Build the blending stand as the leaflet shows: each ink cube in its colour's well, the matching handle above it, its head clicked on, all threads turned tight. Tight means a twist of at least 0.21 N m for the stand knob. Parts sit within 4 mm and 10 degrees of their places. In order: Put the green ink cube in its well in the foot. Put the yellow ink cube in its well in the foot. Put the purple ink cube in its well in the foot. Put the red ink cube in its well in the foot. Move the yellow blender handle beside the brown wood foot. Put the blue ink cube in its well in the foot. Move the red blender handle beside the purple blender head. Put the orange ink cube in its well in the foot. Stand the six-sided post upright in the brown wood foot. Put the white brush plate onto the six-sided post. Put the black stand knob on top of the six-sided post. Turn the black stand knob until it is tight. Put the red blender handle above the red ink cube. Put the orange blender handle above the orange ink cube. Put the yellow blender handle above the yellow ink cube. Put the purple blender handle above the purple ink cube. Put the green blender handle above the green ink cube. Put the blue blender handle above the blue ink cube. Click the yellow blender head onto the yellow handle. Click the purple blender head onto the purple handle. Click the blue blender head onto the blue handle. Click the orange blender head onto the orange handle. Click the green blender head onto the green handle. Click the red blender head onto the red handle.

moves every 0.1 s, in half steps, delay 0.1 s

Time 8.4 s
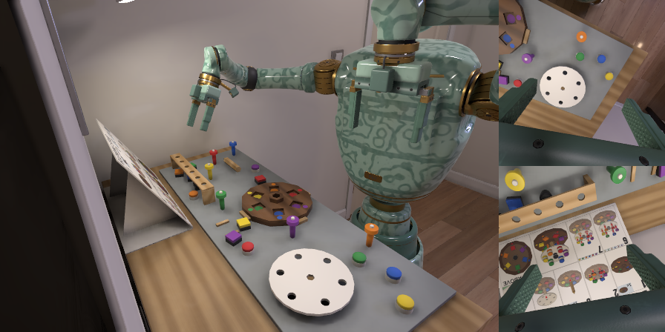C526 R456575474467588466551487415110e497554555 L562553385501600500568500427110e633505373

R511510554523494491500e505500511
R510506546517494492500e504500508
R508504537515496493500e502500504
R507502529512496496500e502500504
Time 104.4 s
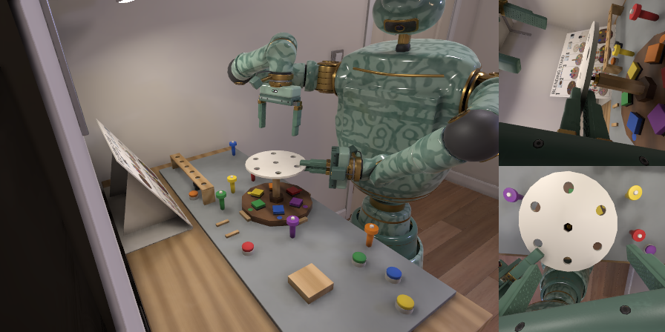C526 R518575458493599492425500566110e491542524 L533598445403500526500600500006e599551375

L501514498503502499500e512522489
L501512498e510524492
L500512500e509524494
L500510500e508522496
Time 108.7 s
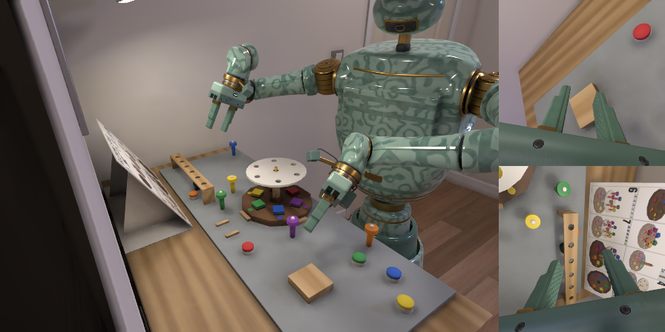C526 R471574467456587479446456429053e494564541 L528606381441566454511563577031e617551364

R472528520525442531500 L526462508550454488500
R473554525526448530500e533578530 L524458521552458487500
R478578531527454528500e546586539 L523448537552462487500
R487596533525460527500e556580549 L520442548551466489500
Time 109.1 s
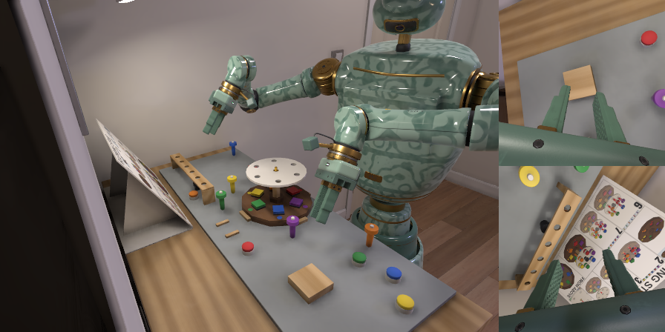C526 R465580471447581474490464407053e499576546 L533598382462586466486532594031e616543364

R492604533525462527500e564568559 L518446549544472492500
R492604533525462527500e565550561 L514458539536480493500
R490604532525462527500e562532565 L507476522521488495500
R488600531525464524500e556516560
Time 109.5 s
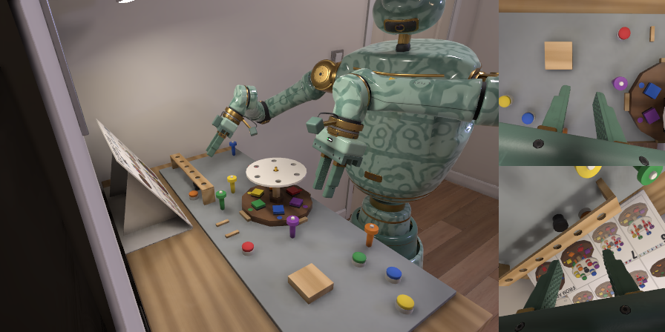C526 R462601478440575472523482404053e511591557 L537587391473596488467502594031e617535365

R485584521519474518500
R484560509511484512500 L502500501
R492534502505492506500
R497512501
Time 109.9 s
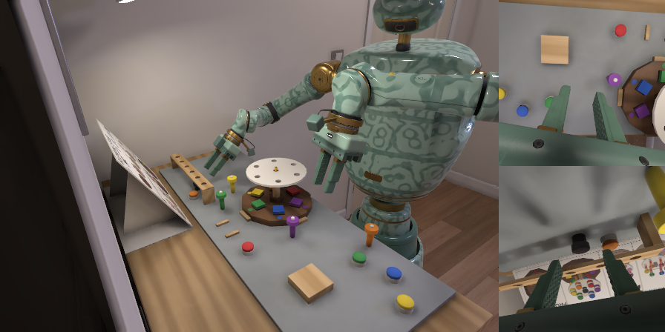C526 R458619482435570469543500410053e520593566 L537586392474596491465500594031e617534365

hold
hold
R489508498498498499500
R477518494
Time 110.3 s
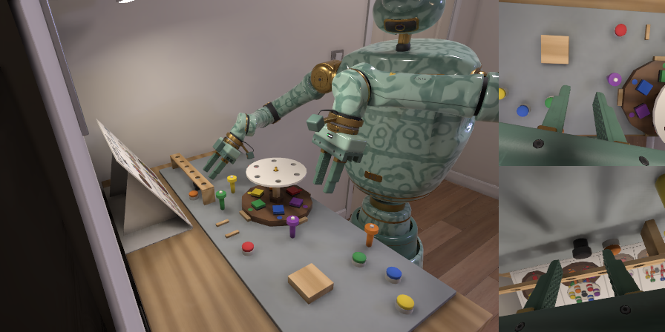C526 R458621482435570469544501410053e520594566 L537586392474596491465500594031e617534365

R471526490
R469530486
R476528486
R482520490
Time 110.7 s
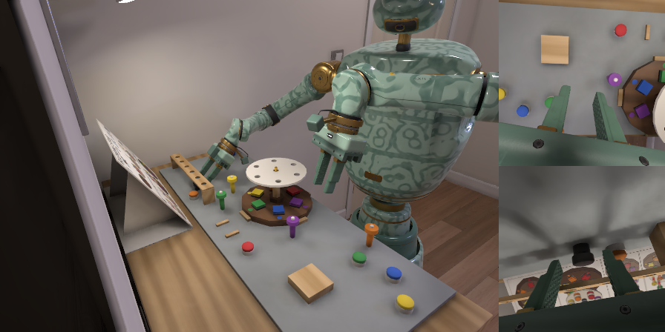C526 R452626480436570468544500410053e519596562 L537586392474596491465500594031e617534365

R489512495
R492508497
hold
hold
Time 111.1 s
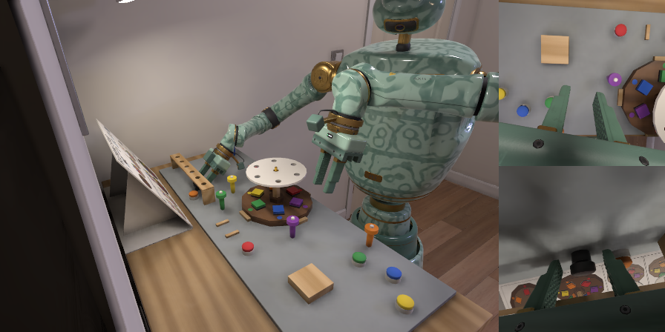C526 R449630478436570468544500410053e519597560 L537586392474596491465500594031e617534365

hold
R500498500500500500466
hold
hold
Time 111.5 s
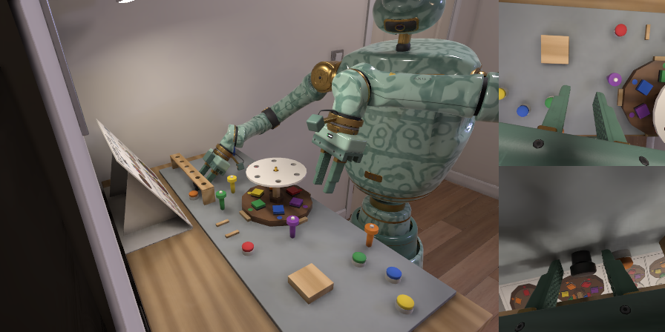C526 R449630478436570468544500410035e519597560 L537586392474596491465500594031e617534365

hold
R506494502e504506501
R516488501
R533486501
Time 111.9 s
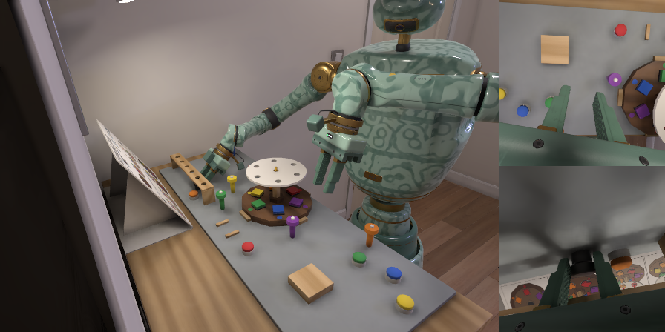C526 R450629479436570468544500410030e519598560 L537586392474596491465500594031e617534365

R551490503
R560498505
R555502504
R540506501
